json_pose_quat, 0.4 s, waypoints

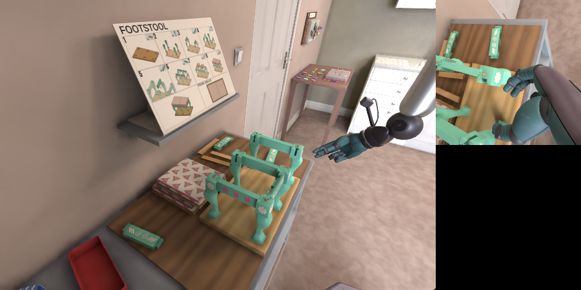R 397 -204 233, 80 33 -50, -1 -82 -57, 53, tips 15 13 124, 24 81 125, 6 81 125, -10 40 66, -21 39 60. Base. Camera 506 487 659, 30 -78 -55, -93 -36 1
{"arm": {"position": [0.397, -0.204, 0.233], "rotation": [0.264, -0.854, 0.140, -0.426], "gripper": 0.053, "thumb": [0.015, 0.013, 0.124], "index": [0.024, 0.081, 0.125], "middle": [0.006, 0.081, 0.125], "ring": [-0.010, 0.040, 0.066], "little": [-0.021, 0.039, 0.060]}, "base": [0.000, 0.000, 0.000]}

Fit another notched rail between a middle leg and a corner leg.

{"arm": {"position": [0.414, -0.292, 0.232], "rotation": [0.168, -0.898, -0.091, -0.396], "ring": [-0.010, 0.040, 0.067]}}
